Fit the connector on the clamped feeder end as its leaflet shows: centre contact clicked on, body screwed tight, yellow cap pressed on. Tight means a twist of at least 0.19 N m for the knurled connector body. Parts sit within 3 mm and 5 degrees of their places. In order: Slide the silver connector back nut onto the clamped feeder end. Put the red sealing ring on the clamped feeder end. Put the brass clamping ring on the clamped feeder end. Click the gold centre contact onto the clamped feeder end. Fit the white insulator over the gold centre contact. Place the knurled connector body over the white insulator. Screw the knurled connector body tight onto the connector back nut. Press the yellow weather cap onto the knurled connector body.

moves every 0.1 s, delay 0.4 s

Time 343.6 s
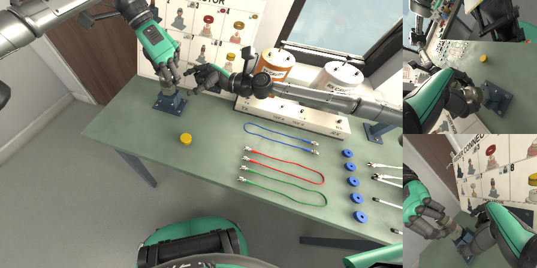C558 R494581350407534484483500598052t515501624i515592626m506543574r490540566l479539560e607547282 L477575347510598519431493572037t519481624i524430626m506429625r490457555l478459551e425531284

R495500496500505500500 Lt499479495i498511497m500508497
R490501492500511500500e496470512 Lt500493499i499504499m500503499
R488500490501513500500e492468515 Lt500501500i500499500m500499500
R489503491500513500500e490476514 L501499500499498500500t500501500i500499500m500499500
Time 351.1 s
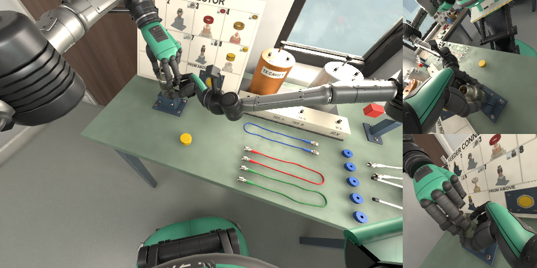C557 R478585346406534507508499600027t516518625i516576625m507545563r490542556l478542551e594536295 L476576348500600500430501571041t520481625i525425626m505425625r490457555l478458550e450529288

R514494503499493500500t499495500i499504500m500500506r500499506l501497504 L501492499500477499500m501499500l501501503
R518493504499490501500t499501500i499499500m500499505l501498505 L500484500500480499500i500500499r500501503l500500502e473494492
R521491505499489501500t499502500m500500504r500499505l500499504 L500479500500482499500t499500500r500500502l501501503
R523492504500489500500r500500502l500500502 L500479500500483500500r500500502
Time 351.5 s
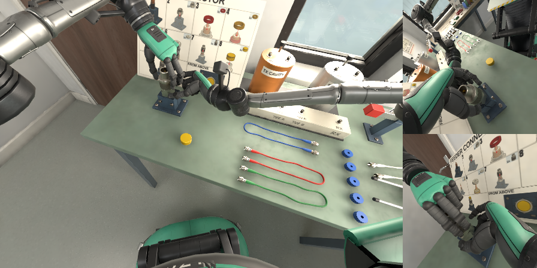C558 R482583347406534502502499600043t516507624i516586625m507544567r490541559l478541553e597536293 L476576348499600500413500548057t517489625i524418626m505416625r490458558l478459553e432531286

R523490501500492496500r500500502l500500501 L500481500500486500500r500500502
R524490497501497491500 L500484500500488499500r500500502l500500502
R523485495502500489500 L500486500500490499500
R524486494502501489500 L499486500500490500500
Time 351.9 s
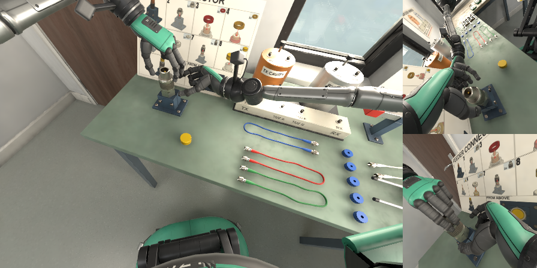C558 R489580348406534489488500599045t515506624i515587625m507544573r490540565l478539559e604539287 L476570347500600499402501522059t516490625i524417625m506417625r490460563l479461557e419529282

R525487494501501489500 L500486500500490500500
R525487493501501488500 L500487499500490500500
R522487493501500489500 L500489499500491500500
R517489494501499492500 L500493499
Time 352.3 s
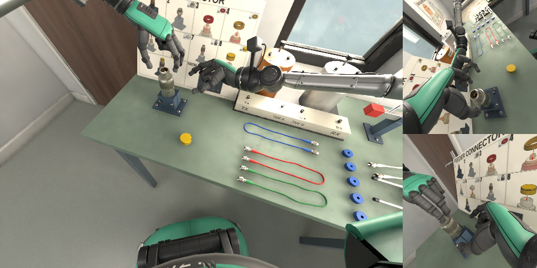C558 R499577347412545486484500599045t515506624i515587625m506544574r490540566l478539559e609531283 L476564348501600499400501505058t515490625i524417625m506417625r490460566l479461559e414527280

R513494496501499493500
R512495498501501493500e509503489 Le500497499
R511493498501501494500
R515495497500503493500
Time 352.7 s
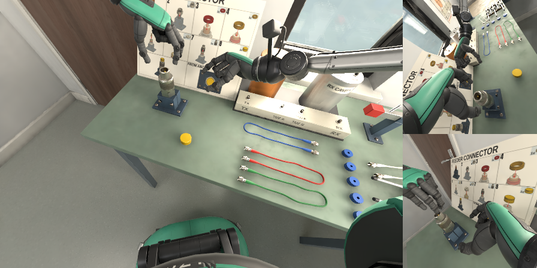C558 R509572344419557487485501599045t515506624i515587625m506544574r490540566l478539559e611511278 L476559348501600499400501492058t515490625i524417625m506417625r490460566l479461560e411525278

R513483501502502494500e512504484
R515491493501500492500e511508485 L500499499
R525486491502500487500e517517477
R534481490502501483500e519522472
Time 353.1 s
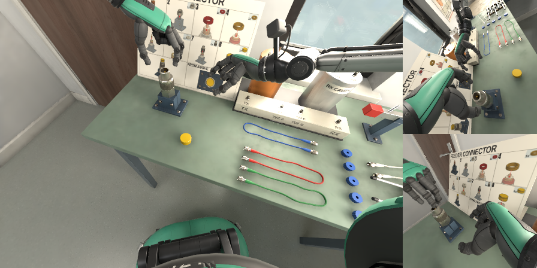C558 R514571343424564488485501599045t515506624i515587625m506544574r490540566l478539559e613511274 L476559347501600499400500491058t515490625i524417625m506417625r490460566l479461560e411524278

R538480490502501481500e517523474
R538481489502501481500e513521478
R538481489502500481500e508517482
R538481490502500480500
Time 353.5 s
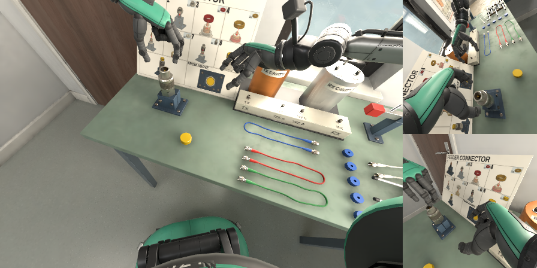C558 R523566341434575491487501599045t515506624i515587625m506544574r490540566l478539559e619515266 L476558347501600499400501492058t515490625i524417625m506417625r490460566l479461560e411524278

R537481490502500480500
R538481490502501481500
R538482489502501481500
R538482489502500480500
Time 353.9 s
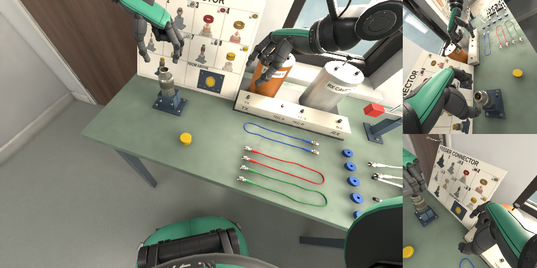C558 R540559337456590494489501599045t515506624i515587625m506544574r490540566l478539559e625524256 L476558348501600499400501492058t515490625i524417625m506417625r490460566l479461560e411524278

R537482489502500480500
R530485491502500484500
R516491495501500491500
hold
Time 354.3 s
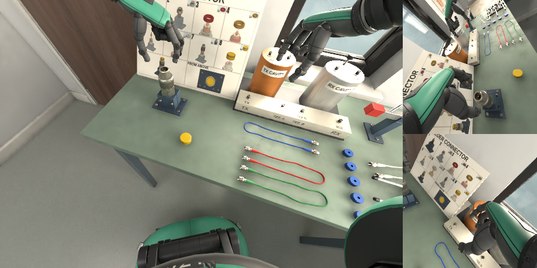C558 R557552333481598498492500600045t515506624i515587625m506544574r490540566l478539559e626528251 L476558347501600499400501492058t515490625i524417625m506417625r490460566l479461560e411524278

hold
hold
hold
hold
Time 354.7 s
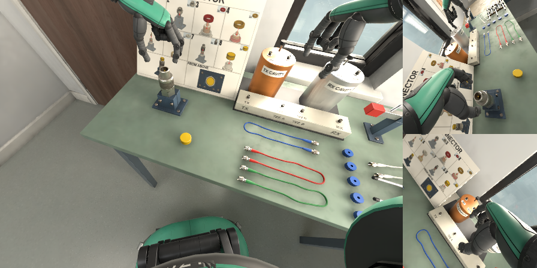C558 R568547330499600501492499600045t515506624i515587625m506544574r490540566l478539559e627530249 L476558347501600499400501492058t515490625i524417625m506417625r490460566l479461560e411524278

Lt513493501i500491500m500496501r500500501
Lt541472494i501476496m500484501r500501513l500500502
Lt553448479i502458486m499458496r496478546l497494527
Lt538432461i502456478m498441481r493427549l489463544
Lt498431454i502467478m498450476r492397514l476430528
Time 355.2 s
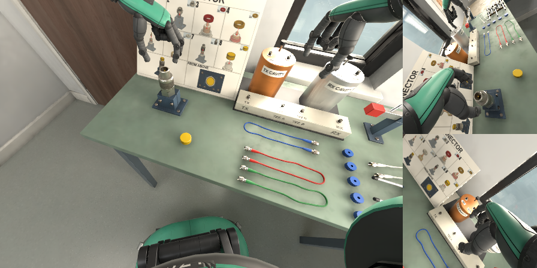C558 R568547330500600500492500600045t515506624i515587625m506544574r490540566l478539559e627530249 L476558347501600499400501492058t516490625i524417625m506417625r490460566l479461560e411524278

Lt485455468i501483486r497425489l484425497
Lt487480484i500493493l494457486
Lt496497499i497505505m500502502r501497497l500486491
Lt498513509i491534524m499542522r501520512l501501501
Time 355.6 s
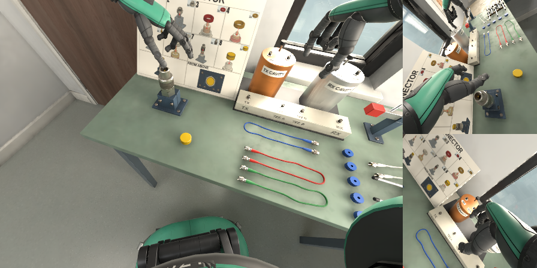C558 R568547330500600500492500600045t515506624i515587625m506544574r490540566l478539559e627529249 L476558347501600499400501492048t574429597i526369608m505363616r484414622l469443600e411524278

Lt491527514i490567529m500590510r503565513l506531514
Lt479540509i494579517m502597471r506591480l514569501
Lt468545496i500560502m503561450r506570454l516570472
Lt475533493i501529496m502520463r504530452l509543458
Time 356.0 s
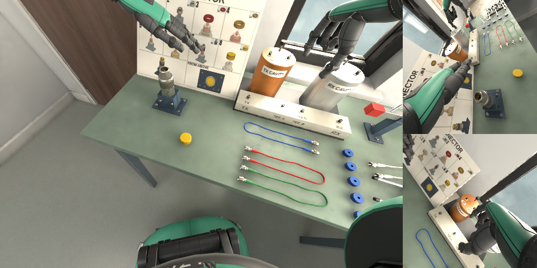C558 R568547330500600500492500600045t515506624i515587625m506544574r490540566l478539559e627529249 L476558347501600499400501492027t558398576i525362603m504350607r483363605l459382590e411524278

Lt486518495
Lt495505498i500503499m500501496l503501491
L500500500t497502499i500503499m500500498r500500498l502500496
L498507500l501500497
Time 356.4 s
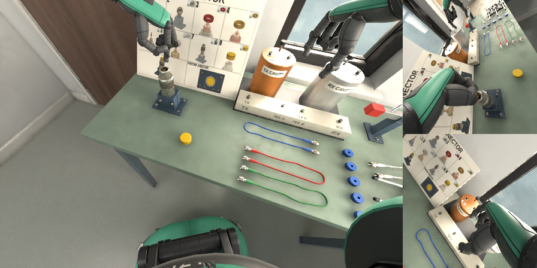C558 R568547330500600500492500600045t515506624i515587625m506544574r490540566l478539559e627529249 L476558347501600499400501492000t531444585i517446626m506455582r490458581l473458580e411524278

L497515500t499501499
L497517500i500501500
L499514500
L500510500i500499500
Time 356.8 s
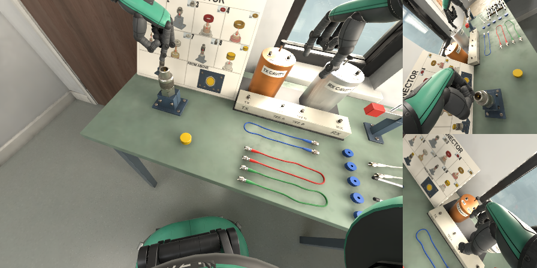C558 R568547330500600500492500600045t515506624i515587625m506544574r490540566l478539559e627529249 L476558348501600499400501492000t522455581i517452624m506457575r490460567l478461561e411524278

L500508499
L500505499i500499500
hold
L499502500
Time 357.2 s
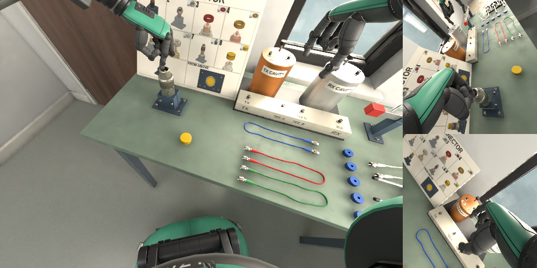C558 R568547330500600500492500600045t515506624i515587625m506544574r490540566l478539559e627529249 L475565348501600499400501492000t521456580i517453624m506457574r490460567l478461560e410527278

hold
Li499497501
hold
L499501500
L499498500i499496501
L500494500
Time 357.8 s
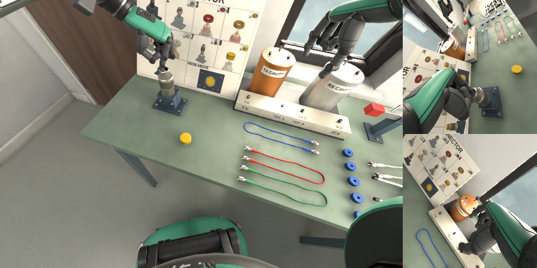C558 R568547330500600500492500600045t515506624i515587625m506544574r490540566l478539559e627530249 L475566348501600499400501492000t521456580i517454624m506457574r490460567l478461560e410528278

L499493500499500494500
L498494500498499487500
L496498500497499484500i500498501
L496500501497500483500e493514495
L497502501497500484500i500499500
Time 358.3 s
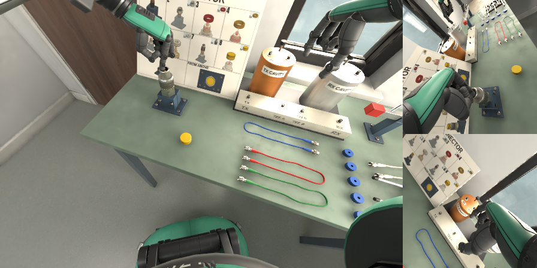C558 R568547330500600500492500600045t515506624i515587625m506544574r490540566l478539559e627529249 L475565348501600499400501492000t521456580i517453624m506457574r490460566l478461560e410527278

L497502501498500485500i500501500
L499503499498500491500
L499504499499500496500
L500504500
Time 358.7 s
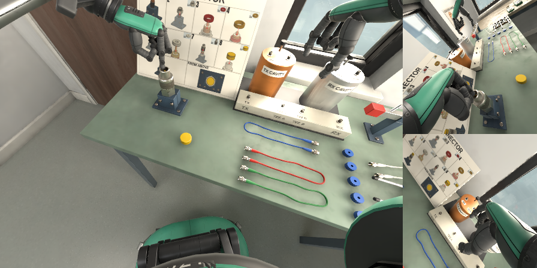C558 R568547330500600500492500600045t515506624i515587625m506544574r490540566l478539559e627529249 L475564348524597495403523491000t521456580i517451625m506457574r490460566l478461560e407532276

L500504500
L501503500
L500503500
hold
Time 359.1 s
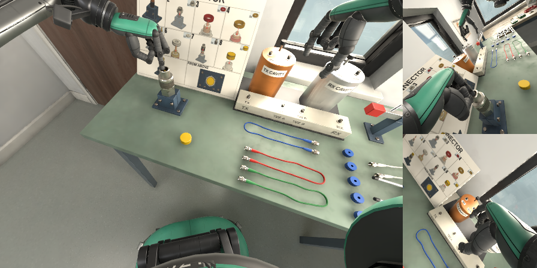C558 R568547330500600500492500600045t515506624i515587625m506544574r490540566l478539559e627529249 L475565347534594493406534490000t521456580i517452625m506457574r490460566l478461560e406537275

hold
hold
L501503500i500501500
L502503500
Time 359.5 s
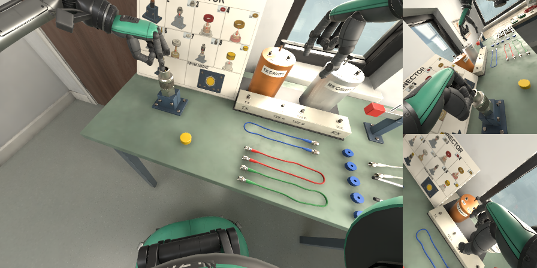C558 R568547330500600500492500600045t515506624i515587625m506544574r490540566l478539559e627529249 L475566348535594494406534490000t521456580i517452625m506457574r490460566l478461560e406538275

L502504500
L502504500
hold
L501503500i499498501
L501496500
L501489500500500502500i499497501
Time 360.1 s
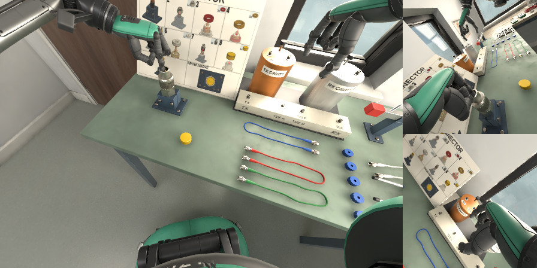C558 R568547330500600500492500600045t515506624i515587625m506544574r490540566l478539559e627529249 L475566348535594494406534490000t521456580i518454624m506457574r490460566l478461560e406538275

L502484499501499506500
L503485498502497512500i500499500
L503487498502496515500i500501500
L503488498502496516500e503474503
L504489499502496517500
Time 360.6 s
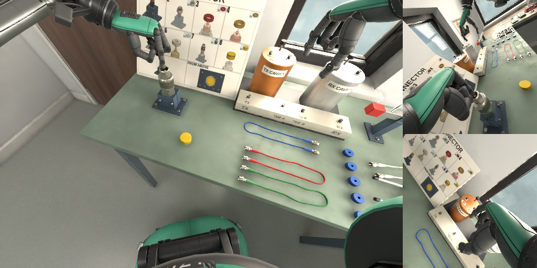C558 R568547330500600500492500600045t515506624i515587625m506544574r490540566l478539559e627529249 L475563348533594494406532490000t521456580i517451625m506457574r490460566l478461560e406537275

L503489499502496516500
L502493499502497510500
L500497499501499504500
hold
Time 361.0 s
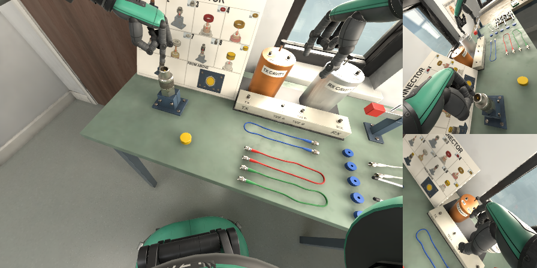C558 R568547330500600500492500600045t515506624i515587625m506544574r490540566l478539559e627529249 L476559347513599498402512485000t521456580i517452625m506457574r490460566l478461560e407528276

L500500500
hold
Lt500500508i499492502
Lt498508529i498473504
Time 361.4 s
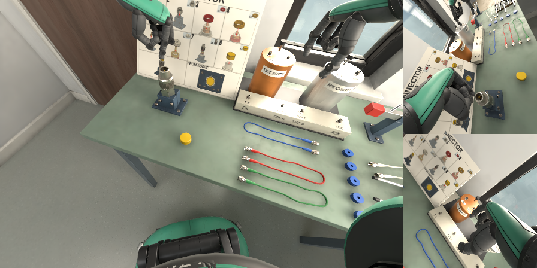C558 R568547330500600500492500600045t515506624i515587625m506544574r490540566l478539559e627529249 L476557347500600500402500482000t521456580i517452625m506457574r490460566l478461560e408522277

Lt495533542i498455502l501500500
Lt494551533i499453497
Lt496545514i500469495
Lt498527500
